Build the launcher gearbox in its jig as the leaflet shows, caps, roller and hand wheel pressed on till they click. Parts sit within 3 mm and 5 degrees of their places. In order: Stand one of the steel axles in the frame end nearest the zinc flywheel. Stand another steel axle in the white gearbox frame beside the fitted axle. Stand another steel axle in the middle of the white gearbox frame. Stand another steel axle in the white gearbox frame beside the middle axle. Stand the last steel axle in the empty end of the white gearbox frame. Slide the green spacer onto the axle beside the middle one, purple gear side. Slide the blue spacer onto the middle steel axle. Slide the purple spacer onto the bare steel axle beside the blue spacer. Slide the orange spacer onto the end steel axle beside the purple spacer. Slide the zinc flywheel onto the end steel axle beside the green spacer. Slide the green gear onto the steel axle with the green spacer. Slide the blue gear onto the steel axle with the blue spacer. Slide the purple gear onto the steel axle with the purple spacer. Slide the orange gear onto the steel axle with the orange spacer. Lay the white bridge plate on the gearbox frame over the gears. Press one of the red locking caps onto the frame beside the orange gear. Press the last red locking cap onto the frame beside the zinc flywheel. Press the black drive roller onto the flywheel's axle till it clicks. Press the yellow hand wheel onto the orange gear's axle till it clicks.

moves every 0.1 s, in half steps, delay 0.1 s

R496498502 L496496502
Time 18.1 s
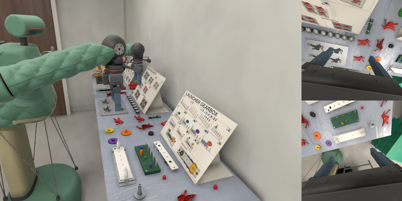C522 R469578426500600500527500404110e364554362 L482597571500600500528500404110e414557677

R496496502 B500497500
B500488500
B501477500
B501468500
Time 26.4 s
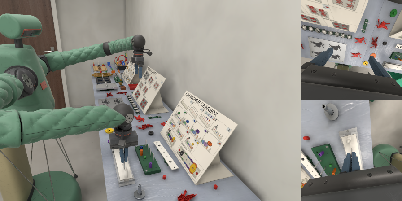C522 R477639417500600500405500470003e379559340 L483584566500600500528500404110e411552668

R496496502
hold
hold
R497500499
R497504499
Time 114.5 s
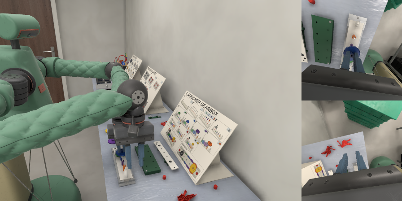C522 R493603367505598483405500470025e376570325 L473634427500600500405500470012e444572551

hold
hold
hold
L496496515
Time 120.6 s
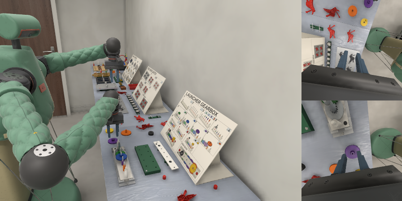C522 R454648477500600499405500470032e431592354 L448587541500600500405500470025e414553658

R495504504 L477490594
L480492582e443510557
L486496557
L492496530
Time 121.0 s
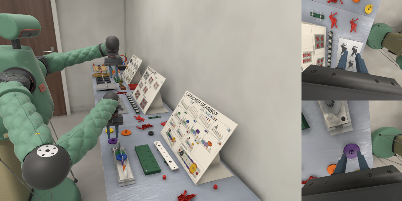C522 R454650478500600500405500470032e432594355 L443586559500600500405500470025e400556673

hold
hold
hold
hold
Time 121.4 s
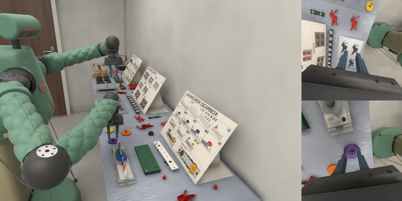C522 R454650478500600500405500470032e431594355 L443586561500600500405500470025e397556675

hold
L497496503
L497498503
hold
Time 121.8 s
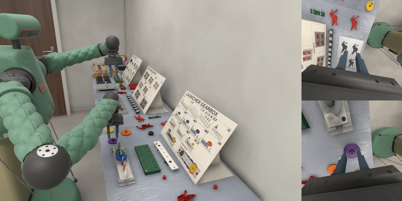C522 R454650478500600500405500470032e432594355 L443586561500600500405500470025e397556676

hold
hold
R497510499
R497522499
R496522500
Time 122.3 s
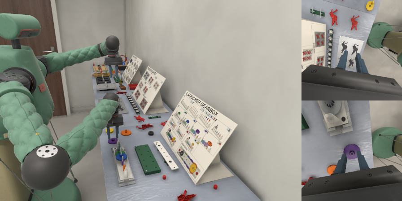C522 R454651478500600500405500470032e431594355 L443586561500600500405500470025e397556676

R496512502
hold
R498498501
R498496501502500499468
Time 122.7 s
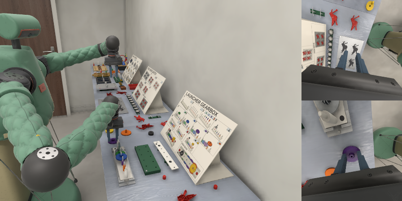C522 R454654478500600500405500470032e431595355 L443586561500600500405500470025e397556676

hold
hold
R498498501
hold
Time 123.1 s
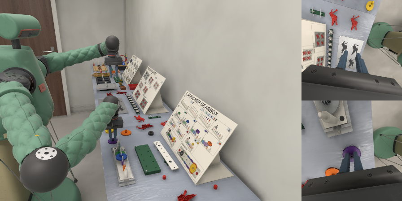C522 R454654478500600500405500470012e430595354 L443586561500600500405500470025e397556676

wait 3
R497476499
R500454496
R506428480 L496496502
R514418463
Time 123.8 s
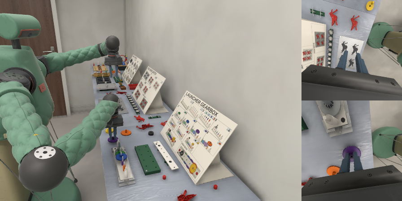C522 R454650477500600501405500470012e430593354 L443586561500600500405500470025e397556676

R522418442
R527432424
R532450412498500501500
R536464406
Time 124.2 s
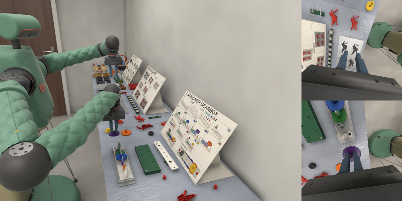C522 R458635466500600501405500470012e421586346 L443586561500600500405500470025e397556676

R537476404
R536484402
R536494402
R537500399
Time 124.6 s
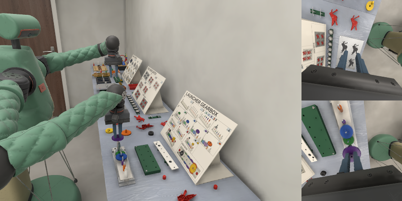C522 R467629446500600500405500470012e406580336 L443586561500600500405500470025e396556676

R536508402
R535512409
R528518426
R518518452
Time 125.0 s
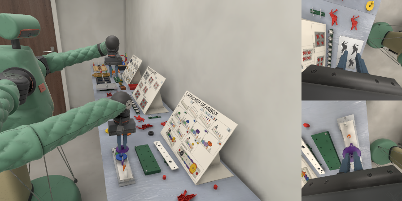C522 R475631426499600500405500470012e392576330 L443586561500600500405500470025e396556676

R507512477
hold
hold
hold
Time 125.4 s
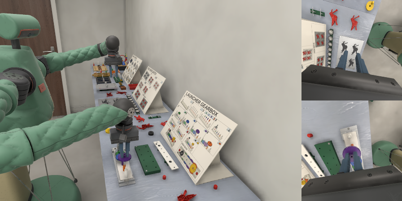C522 R477634419500600500405500470012e389575329 L443586561500600500405500470025e396556676

R491494515
R485492529499498498500
R483502534
R486512531
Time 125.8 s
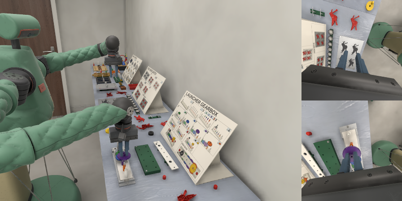C522 R476634422500600500405500469012e390575329 L443586561500600500405500470025e396556676

R491512519
hold
hold
R496496500
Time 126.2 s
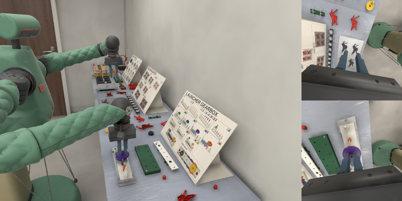C522 R475636426500600500405500469012e392576330 L443586561500600500405500470025e396556676

hold
R496498502
R498502501
R498512501
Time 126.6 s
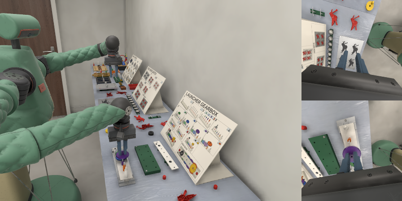C522 R474636426501600500405500469012e392576330 L443586561500600500405500470025e396556676

R498516501
R496512502
hold
hold
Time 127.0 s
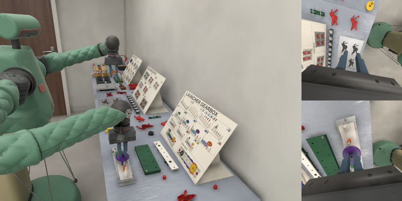C522 R474640426500600500405500469012e392576330 L443586561500600500405500470025e396556676

hold
hold
R498496501
R500496500
hold
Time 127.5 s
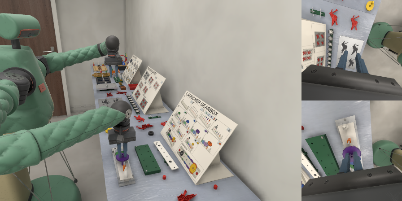C522 R474640426500600500405500469012e392576330 L443586561500600500405500470025e396556676

hold
hold
R498510501
R498522501
R498524501
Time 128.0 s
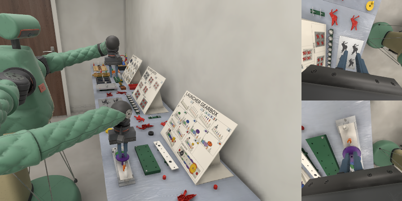C522 R475640426501600500405500469012e392577330 L443586561500600500405500470025e396556676

R498512501
R498504501500500500500
hold
hold
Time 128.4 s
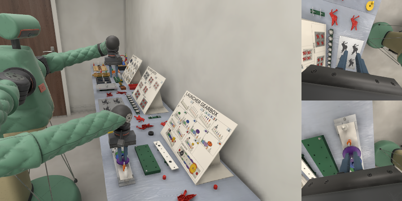C522 R475644425500600500405500469012e393577330 L443586561500600500405500470025e396556676

hold
R496498502500500500513
hold
hold
hold
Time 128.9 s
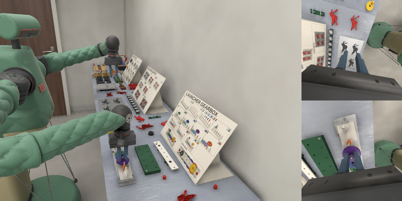C522 R474644426500600500405500469024e393577330 L443586561500600500405500470025e396556676

R498492501
R498482501
R499468512500500500505
R496452530
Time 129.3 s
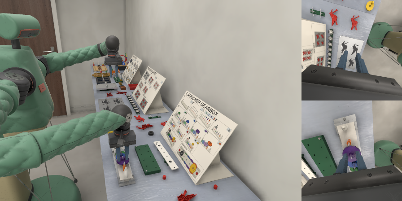C522 R474643425500600500405500469025e392577330 L443586561500600500405500470025e396556676

R494452558e554512521
R492462587e578518535
R494478606
R492492612
